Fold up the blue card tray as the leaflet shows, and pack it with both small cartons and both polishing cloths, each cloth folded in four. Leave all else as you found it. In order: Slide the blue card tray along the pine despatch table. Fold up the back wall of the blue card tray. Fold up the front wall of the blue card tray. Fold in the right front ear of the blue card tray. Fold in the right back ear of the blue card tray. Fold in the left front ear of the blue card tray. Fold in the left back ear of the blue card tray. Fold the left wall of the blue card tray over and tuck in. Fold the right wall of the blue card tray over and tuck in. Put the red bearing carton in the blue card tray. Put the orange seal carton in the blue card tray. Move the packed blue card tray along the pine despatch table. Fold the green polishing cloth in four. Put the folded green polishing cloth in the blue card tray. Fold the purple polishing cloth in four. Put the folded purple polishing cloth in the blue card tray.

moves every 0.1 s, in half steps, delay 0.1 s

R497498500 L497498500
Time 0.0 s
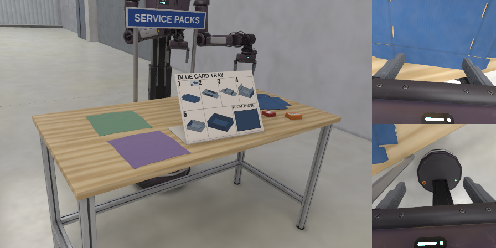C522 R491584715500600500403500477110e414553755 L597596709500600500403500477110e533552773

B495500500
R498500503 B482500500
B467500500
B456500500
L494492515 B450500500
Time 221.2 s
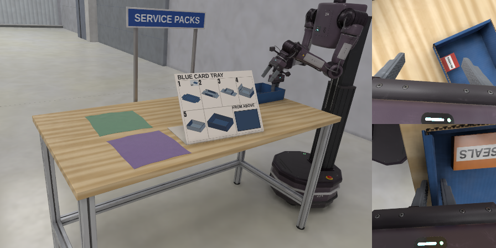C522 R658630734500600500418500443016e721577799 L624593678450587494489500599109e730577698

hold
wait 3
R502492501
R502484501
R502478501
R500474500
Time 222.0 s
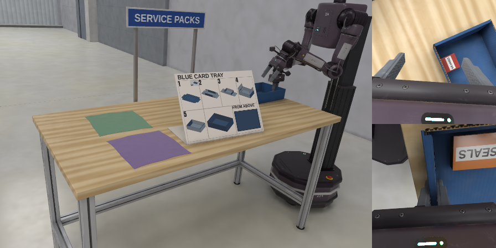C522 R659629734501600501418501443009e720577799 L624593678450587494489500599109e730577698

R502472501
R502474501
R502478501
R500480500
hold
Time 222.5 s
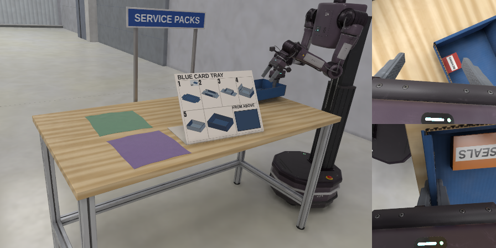C522 R659622735501600501418501443009e719577800 L624593678450587494489500599109e730577698

R500494500
R502498501496500502500
hold
R502496501498500503500
hold
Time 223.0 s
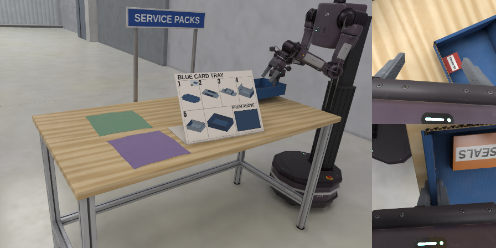C522 R658621734501600500418501443009e719577800 L624593678450587494489500599109e730577698

R500498503
R499498512498492503500
R498496523498486503500
R497494532499482502500
R496496537499480502500
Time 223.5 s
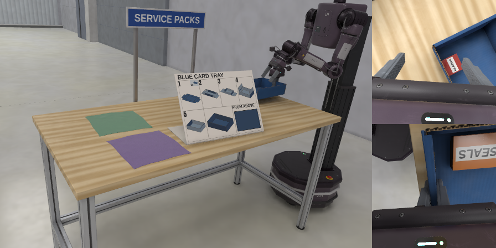C522 R658621737500600500421500438009e720577801 L624594678450587494489500599109e730577698

R495496538499478502500
R495496541499476502500
R494494543498476503500
R496496544499476502500e512502514
R493496544499474502500e511500513
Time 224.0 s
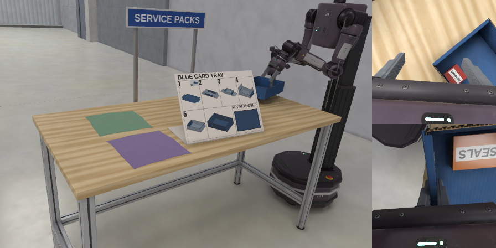C522 R656620749500600500439500420009e725578807 L624593678450587494489500599109e730577698

R495496545497472500500
R495494548497472500500
R495494548499472502500
R494496547499474502500
R494496543499474502500
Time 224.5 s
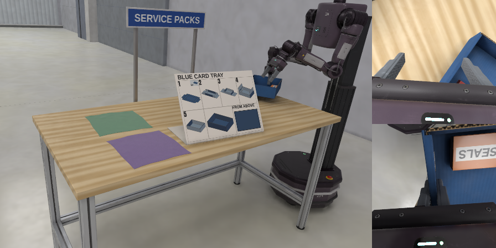C522 R654620761500600500461500408009e729578810 L624593679450587494489500599109e730577698

R495494541496474502500
R495496541497476500500
R495496538499478502500
R496496534499480502500
R498496530497482500500
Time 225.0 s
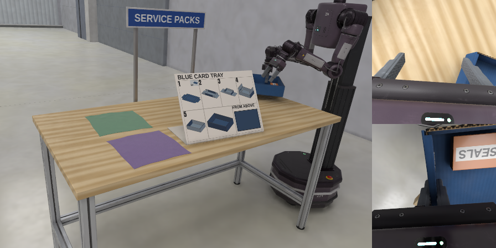C522 R652619773499600500488500401009e735578810 L624593679450587494489500599109e730577698

R499496526497484500500
R500496514
hold
R502498501498500499500
R503498500
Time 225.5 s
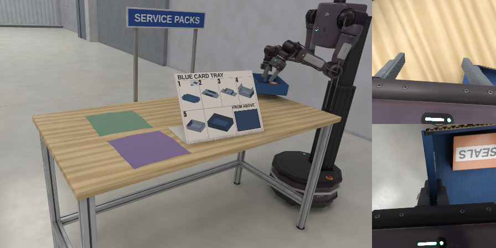C522 R652619778499600500497500400009e736578809 L624593679450587494489500599109e730577698

hold
R501496498496500499500 B502496500
B504489500
B507481500
R500500507 B510474500
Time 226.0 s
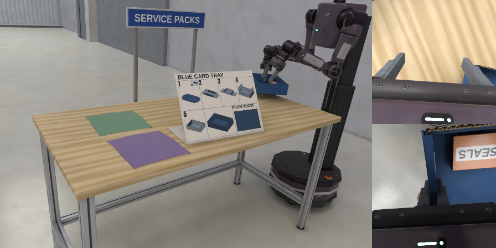C522 R651618780500600500497500400009e734578813 L623594681450587494489500599109e728577702

B514468500
B516461500
B518455500
B520450500
B522447500
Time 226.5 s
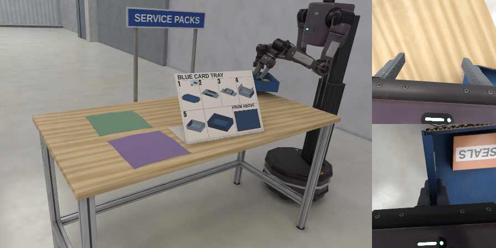C522 R639619800500600500497500400009e722578835 L612594701450587494489500599109e716577724

B523443500
B524439500
B525437501
B526437501
B526436500
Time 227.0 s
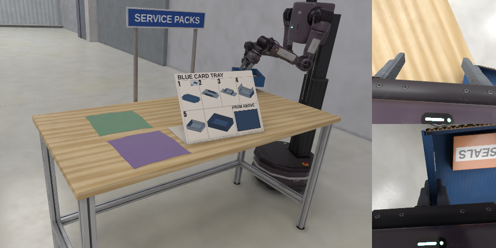C522 R624619829500600500497500400009e708578860 L596593730450587494489500599109e703577750

B525437500
B525439500
B524441500
B522444500
B521448500
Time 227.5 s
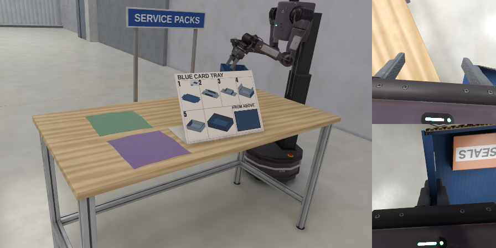C522 R606619862500600500498500400009e690578893 L578593763450587494488501599109e685577782

B519453500
B517458500
B514464500
B512471500
B509478500
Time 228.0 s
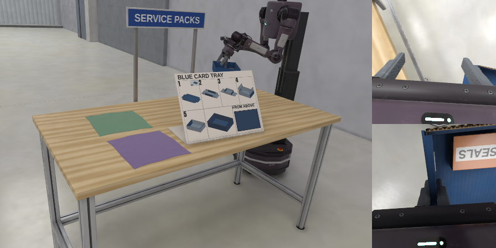C522 R593619886500600500497500400009e677578917 L565593787451587494488501599109e672577806

B506486500
B503493500
B503497501
B507495504
B515489506
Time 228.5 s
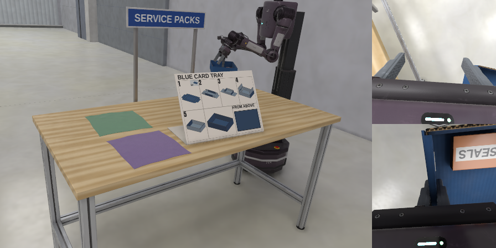C522 R589619893500600500498500400009e673578924 L562593793450587494488501599109e668577813

R496500502497500498500 B523483509
B529478512
B535473514
B541469516
B546467519
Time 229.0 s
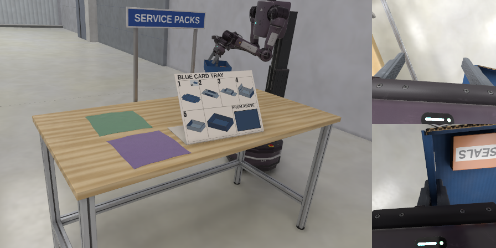C522 R573619897501600500502500400009e656578931 L550594796451587492485500599109e655577821

B549465520
B551463521
B553461521
B553461521
B552462521
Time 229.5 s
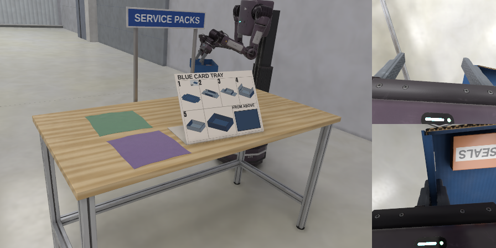C522 R541619903500600500509500400009e621578944 L526594802452587488477500597109e629577834

B550464521
B547466519
B543468517
B538472516
B532476514
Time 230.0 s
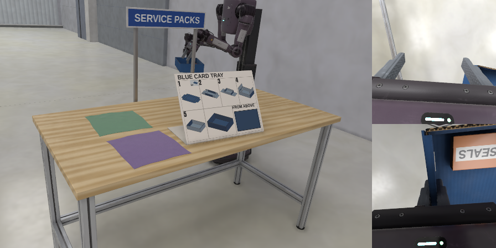C522 R509619908501600500517500401009e586578954 L501594805453587484469501595109e602577845

B526481510
B519486507
B511491505
B504496503
B502500501
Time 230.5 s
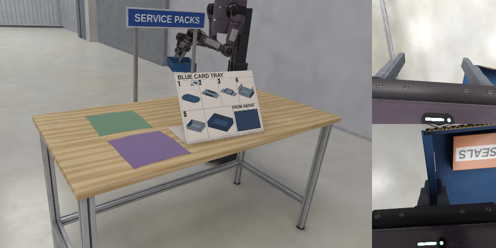C522 R494619909501600500521500402009e569578959 L489594806453587483466501594109e589577850

B505501500
B509500501
B513499503
B517500504
B520500504
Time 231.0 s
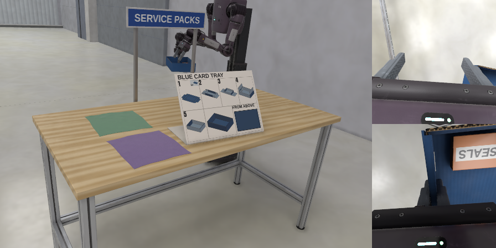C522 R489619907500600500521500402009e562578956 L486593804453587482465500594109e583577848

B523500504
B527500505
B530500506
B532499506
B535500506
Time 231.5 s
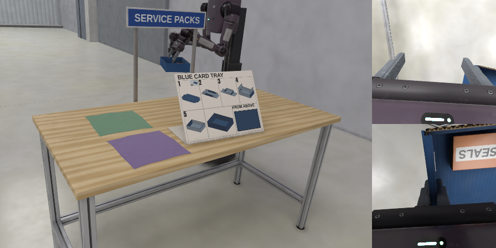C522 R476619899500600500523500403009e547578950 L475593796454587481463500593109e570577842

B539500507
B542500508
B543500509
B545500509
B548500509
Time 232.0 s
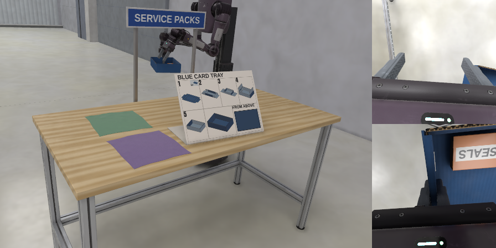C522 R457619889500600500526500403009e529578942 L459593786454587480461500592109e555577835

B550500510
B552500510
B553500510
B554500510
B555500511
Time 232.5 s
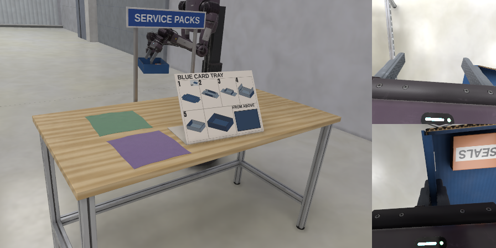C522 R429619872500600500530500405009e496578927 L435594769455587478457500590109e526577821

B556500511
B556500511
B557500511
B557500511
B557500510
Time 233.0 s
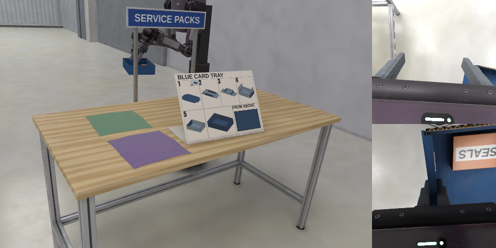C522 R404619856500600500534500406009e471578915 L414593753456587476454500589109e506577810

B556500510
B555500511
B555500511
B554500510
B552500510
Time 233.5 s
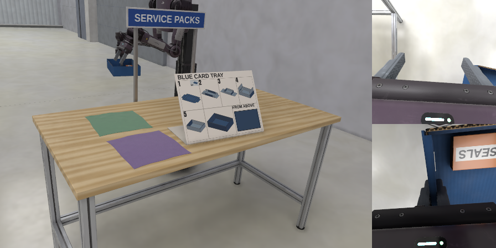C522 R374619834500600500538500407009e436578895 L389593732457587475450500586109e476577792

B550500510
B549500509
B547500509
B545500509
B542500508
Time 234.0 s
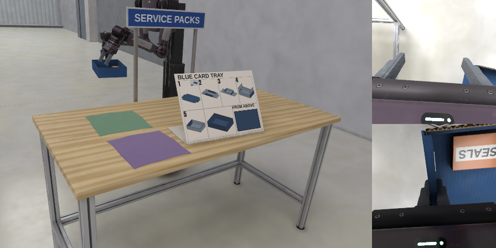C522 R353619818500600500541500409009e416578882 L371593717458587473447500585109e459577780

B540500507
B537500507
B534500507
B531500506
B528500505
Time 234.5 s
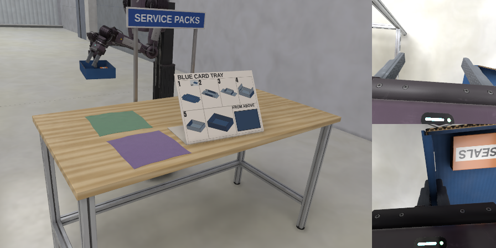C522 R334619802500600500544500410009e394578867 L355594701459587472444500583109e440577767

B525500505
B521500505
B518500504
B515499502
B511499502
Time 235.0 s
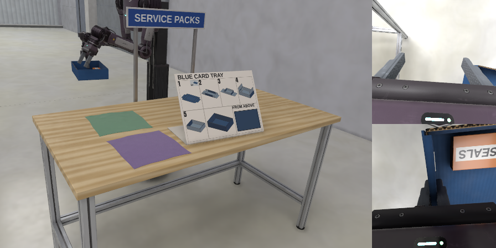C522 R325619794500600500545500411009e385578861 L348594693459587471443500582109e432577761

B507500501
hold
hold
hold
B501500500
